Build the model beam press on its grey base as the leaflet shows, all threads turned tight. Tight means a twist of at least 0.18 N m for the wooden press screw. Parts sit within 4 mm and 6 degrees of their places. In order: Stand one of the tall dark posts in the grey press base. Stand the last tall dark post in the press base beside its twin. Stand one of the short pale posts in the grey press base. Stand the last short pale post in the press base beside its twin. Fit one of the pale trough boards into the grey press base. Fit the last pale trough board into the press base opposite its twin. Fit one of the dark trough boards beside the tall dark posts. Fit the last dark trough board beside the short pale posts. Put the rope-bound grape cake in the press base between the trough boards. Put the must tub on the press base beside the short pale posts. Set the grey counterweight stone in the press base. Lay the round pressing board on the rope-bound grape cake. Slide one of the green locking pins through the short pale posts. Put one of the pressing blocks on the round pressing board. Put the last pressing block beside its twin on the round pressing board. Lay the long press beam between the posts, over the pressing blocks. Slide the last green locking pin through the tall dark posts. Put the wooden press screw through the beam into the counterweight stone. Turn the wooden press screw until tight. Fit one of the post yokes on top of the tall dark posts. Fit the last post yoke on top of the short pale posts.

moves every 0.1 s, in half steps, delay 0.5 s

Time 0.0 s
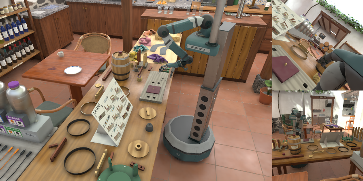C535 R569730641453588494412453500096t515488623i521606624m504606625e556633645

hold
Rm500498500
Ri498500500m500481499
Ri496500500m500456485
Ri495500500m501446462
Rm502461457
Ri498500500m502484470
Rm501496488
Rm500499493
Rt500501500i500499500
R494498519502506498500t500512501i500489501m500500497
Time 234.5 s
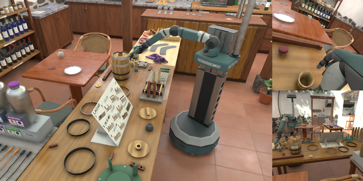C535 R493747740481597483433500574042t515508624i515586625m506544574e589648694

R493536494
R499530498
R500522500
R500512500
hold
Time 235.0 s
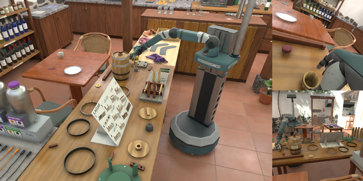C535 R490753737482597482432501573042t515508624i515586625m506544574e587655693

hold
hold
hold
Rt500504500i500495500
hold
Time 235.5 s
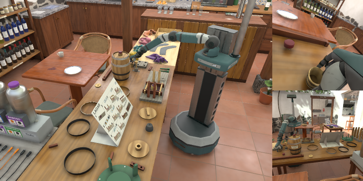C535 R490758737481597482432500573042t515508624i515586625m506544574e587660693

Ri500496500
Rt500504500i500495500
Ri500495500
Rt501503500i500495500
Rt501504500i500495500
Rt500504500i500494500
Rt500504500i500494500
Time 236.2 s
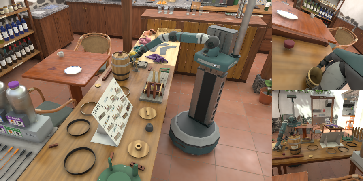C535 R490758737481597482432500573035t514512624i515580626m506544574e587660693

Rt500504500i500494500
Rt500501500i500498500
Rt500505499i500494498m500500499
Rt500510499i501491498m500500497
Rt501511498i502490497
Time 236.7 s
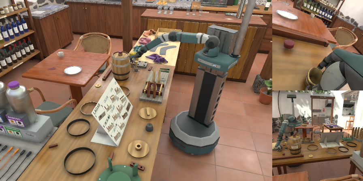C535 R490758737481597482432500573026t515517625i515572626m506544574e587660693

R502492499t501512498i502489498m500500497
R500480500i501489498m500500497
R500464500m500500497
R502450499m500500497
R500428500
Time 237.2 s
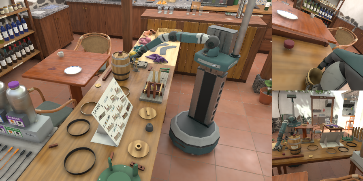C535 R490758737481597482432500573024t515518624i515570625m506544572e587660693

R500412500m500500497
R502404495
R509406484500498500500m500500497
R518418463500496500500
R533440439499494498500
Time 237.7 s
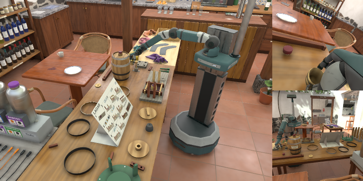C535 R490746737481597482432500573023t515519624i515570625m506544567e588649692

R542466423499492498500m500501499
R548486416500492500500
R553496414499490498500
R555500413499490498500
R557502417499492498500
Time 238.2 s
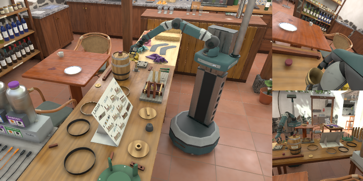C535 R494724730481597482430500572023t515519624i515570625m506544564e592626688

R556506420499492498500
R547516436499492498500
R531530457
R516528475500498500500
R507516489500498500500
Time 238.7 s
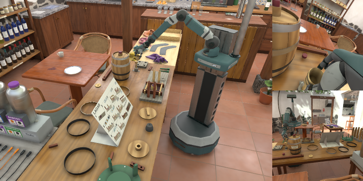C535 R509722707483597481424500565024t515519624i515570625m506545563e599609678

hold
hold
hold
B496500505
B484500518
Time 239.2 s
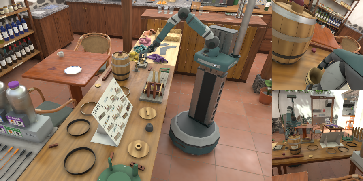C535 R517727697484597480422500562024t515519624i515570625m506545563e599606675

R500498500 B469499537
B459498551
R503498501 B455498555
R499500498 B459498549
B470499536
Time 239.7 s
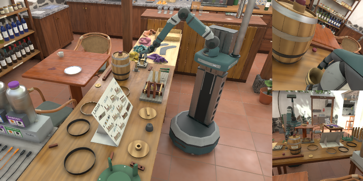C535 R517727695485597480420500560024t515519624i515570625m506545563e601606675

B485500518
R498502498
R498502498
hold
hold
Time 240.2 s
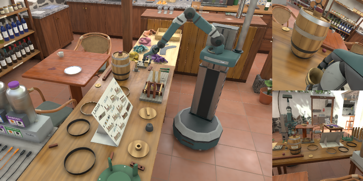C535 R528727683488597477411500545024t515519624i515570625m506545563e613606678

hold
hold
R527514478500496500500
R559526459500492500500
R574532451500492500500
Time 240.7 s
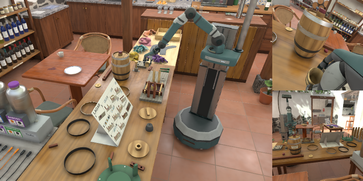C535 R528727683488597477410500545024t515519624i515570625m506545563e614606678

R577534448500492500500
R579536450500490500500
R580536452500490498500
R580536454500490498500
R579536458500490500500
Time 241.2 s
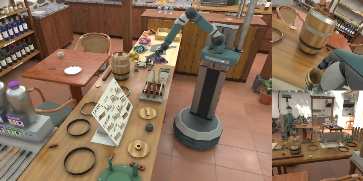C535 R539732676489597477409500541024t515519624i515570625m506545563e615605676

R566530466500492500500
R551522474500494498500
R528512486
R509504495t499511498
hold
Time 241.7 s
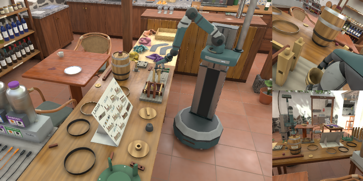C535 R561741664491597476405499532024t515519624i515570625m506545563e614606670

R500500498
hold
hold
R500512500498502500500
R500524500
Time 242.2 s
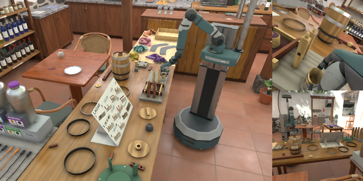C535 R568744661493597476405500530024t514519624i515570625m506545563e613607668

R498526500
R500520502
R502510502t502511499
hold
hold
R498500500
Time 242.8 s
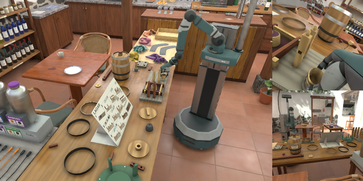C535 R567748660493597475405500531024t514519624i515570625m506545563e610611668

hold
R500504500
R500506500
R500508500
R500508500
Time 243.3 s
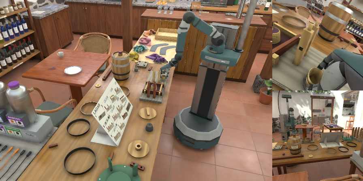C535 R568750661492597475405500531024t515518625i515570625m506545563e609612668

R500508500
hold
hold
Rt500508499i501492499
Rt500503500i500497500
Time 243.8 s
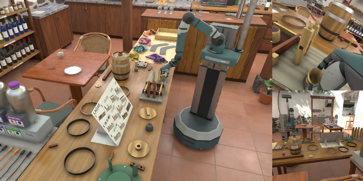C535 R567751661492597475405500531024t515518625i515570625m506545563e608614668

Rt500499500i500501500
Rt500497500i500503500
Rt500495500i500505500
Rt500491500i500511500m500499505
Rt500496500i500509500m500498507
Ri500505500m500499507
R500496500m500500506
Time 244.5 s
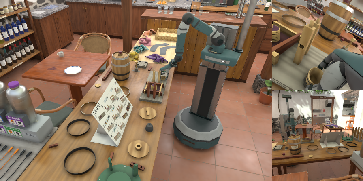C535 R567752661493597475405500531027t515517625i515572626m506545563e608614668

R500484500
R500470500
R500460500m500500501
R502456500
R502472500m500500501
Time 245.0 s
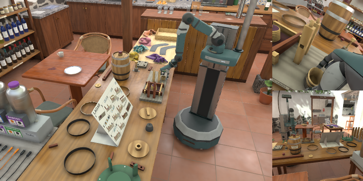C535 R567752661492597475405500531036t515511625i515582626m506543571e608614668

R500490500
R498500500500498500500
hold
hold
R500500500500500500500
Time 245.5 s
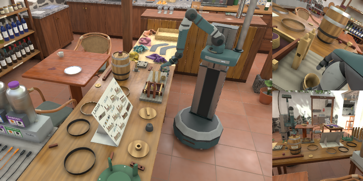C535 R568743661492597475405500531036t515511625i515582626m506543574e614606668

R500500500t500498500i501503500m500500504
Rt500491501i502511501m499503521
Rt500482500i505519500m498525542
Rt500480498i505518498m498549543
Ri504511497m499557526
Rm500533509
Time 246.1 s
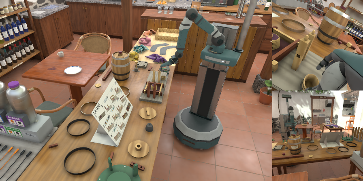C535 R567743661492597476405500530037t515511625i515583626m506543575e614606668

Rm500518500
Ri500501500
hold
R500498500t500506501i500496501m500497499
R500474500t500509501i500490501m500489499
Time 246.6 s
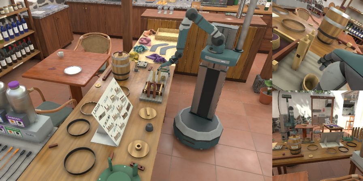C535 R567743661492597476405500530096t515489623i521605624m504599626e614606668

R500444500m500488500
R502418498t500506500i500493500m500494500
R499404492500498500500t500505500i500495500m500496500
R489412467504488499500t500505501i500496501
R481430438506476499500t500502500i500498500
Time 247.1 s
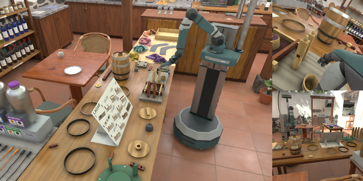C535 R567740661492597476405500530092t515494624i521600625m504601625e616604668

R477458414508470499500
R477482400508466499500
R482494393508464501500
R488498389508464501500
R493500388508466501500
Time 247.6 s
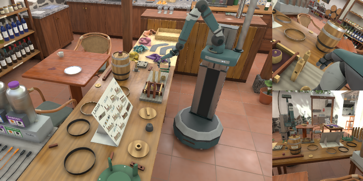C535 R565718654495597478402499521075t515502625i521592626m504592625e633588666

R497502387508466501500
R503500386507466503500
R510500387507466503500
R516500388507468503500
R520500390507468503500
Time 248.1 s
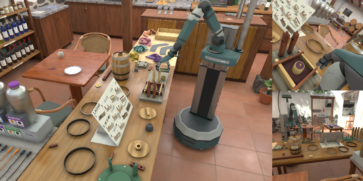C535 R561716627501599486401499489075t515502624i521591625m504592625e633589655

R524500391507468503500
R529502393507468503500
R533504394507470503500
R536510400505472503500
R528528429503480504500
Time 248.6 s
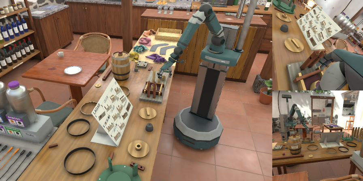C535 R564716598502600494409499458075t515502624i521591625m504592625e633593643

R515544465502490502500
R506534487
R503514495
hold
hold
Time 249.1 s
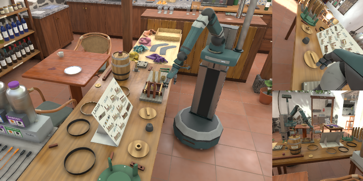C535 R571719573500600500423500436075t515502624i521591625m504592625e634599631

hold
R500500500500500500500 B505500500
B516500500
B528500499
B540500497
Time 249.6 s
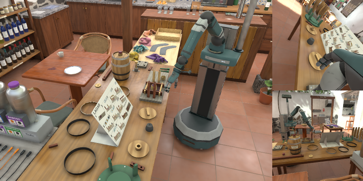C535 R572724571500600500424500435075t515502624i521591625m504592625e633602628

B550499496
B557499496
B561499499
B563500501
B562500501
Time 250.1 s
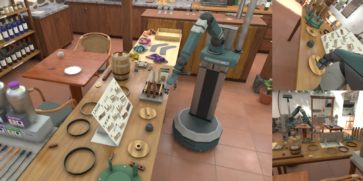C535 R567723561500600500425500434075t515502624i521591625m504592625e627602618

B558500500
B550499499
B541499500
B531500502
B519500503
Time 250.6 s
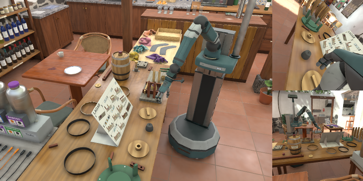C535 R549724533500600500425500434075t515502624i521591625m504592625e609602591

hold
hold
hold
hold
hold
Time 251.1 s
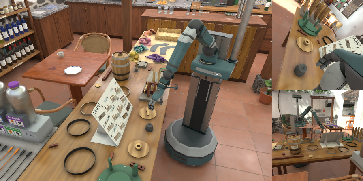C535 R537724516500600500425500434075t515502624i521591625m504592625e598602574

hold
hold
R482532484
R461564467
R452580461
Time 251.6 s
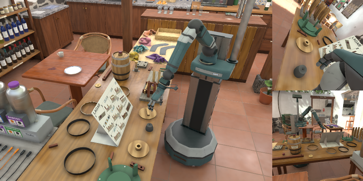C535 R537724516500600500425500434075t515502624i521591625m504592625e598602574

R452578462
R461566469
R470552476
R482528486
R493508497
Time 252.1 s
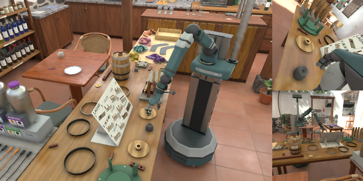C535 R531735510500600501425501434075t515502624i521591625m504592625e592613568

hold
hold
R512522484500498500500
R522544473500494500500
R517554479
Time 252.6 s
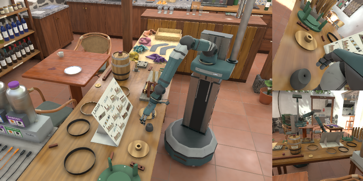C535 R524746505500600500425500434075t515502624i521591625m504592625e586626564

R507550493
R502540500
R500530500
R502516500
R500504500
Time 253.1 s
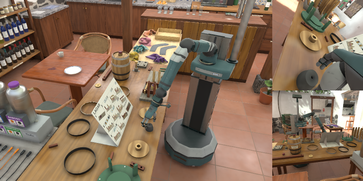C535 R527754501500600500426500432075t515502624i521591625m504592625e586632561

hold
hold
Rt500505500i500494500m500495500
hold
Rt500505500i500494500m500495500
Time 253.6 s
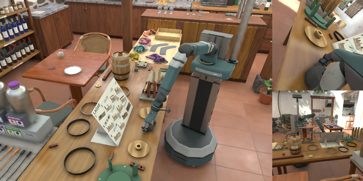C535 R527760501500600500426500432075t515502624i521591625m504592625e585637559

Rt500505500i500494500m500495500
Rt500505500i500494500m500495500
Rt500505500i500494500m500495500
Rt500505500i500495500m500495500
Rt500504500i500501500m500495500
Rt500499500m500496500
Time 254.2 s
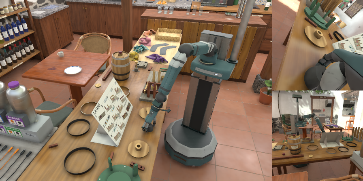C535 R527760501500600500426500432064t515507624i521585625m504587625e585637559

Rt500501500i500499500m500501500
Rt500509500i500493500m500498500
Rt501519498i500487499m500495499
R500498500t501524496i500485498m500492499
R500484500m500492498
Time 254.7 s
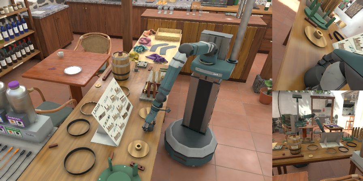C535 R527760501500600500426500432053t515512624i521581625m504579625e585637559

R500466500t502524495i499483497m500490498
R500444500
R500424500
R500404500m501491498
R500394502
R497392507500502500500
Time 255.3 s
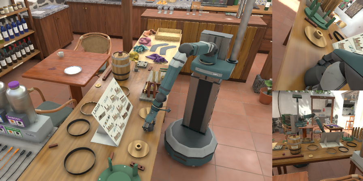C535 R527758501500600500426500432049t515515624i521578625m504579625e586634560

R490398518500504500500
R474418544500508500500
R462442572500514500500
R456466589500518498500
R454484598502518498500
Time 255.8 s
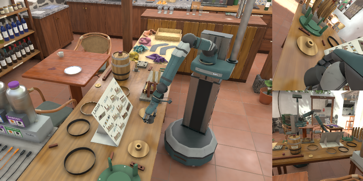C535 R527735502500600500426500432048t515514624i521577625m504578625e591616566

R456496601502518500500
R460498603500518500500
R465500606500520500500
R467498608500520500500
R473498609500520500500
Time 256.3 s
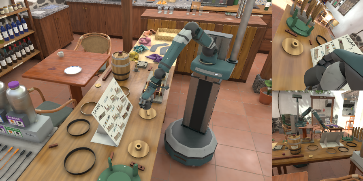C535 R519718518500600500419500442048t515514624i521577625m504578625e592605577

R478498610502520500500
R482498610502520500500
R486500611502520500500
R490500613500520500500
R494498612500520500500
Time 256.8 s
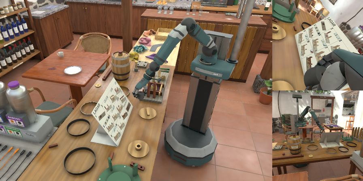C535 R509718546500600500409500458048t515514624i521577625m504578625e589601589

R500498611500520500500
R504498613500520500500
R508498614502520500500
R514500611502520500500
R520500610500522500500
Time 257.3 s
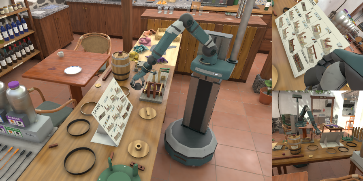C535 R506718576500600500403500476048t515514624i521577625m504578625e588598602

R524498610500522500500
R528498609500522500500
R534498608500522500500
R540498607502522500500
R543498605502522500500
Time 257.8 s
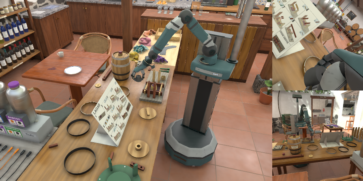C535 R508718605500600500400500496048t515514624i521577625m504578625e590595614

R547498602500524500500
R553500599500524500500
R558500597500524498500
R562498594502524498500
R566498592502524500500
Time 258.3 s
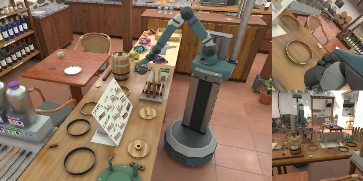C535 R517718633500600500401500517048t515514624i521577625m504578625e595592625

R571500587502524500500
R577498584502524500500
R580498581500526500500
R584502575500526500500
R585510569500526498500
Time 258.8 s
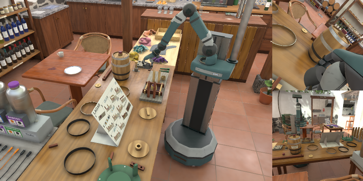C535 R532718659500600500408500539048t515514624i521577625m504578625e601589635

R575534556500520498500
R559558542502516500500
R532566524
R511560508
R504534501
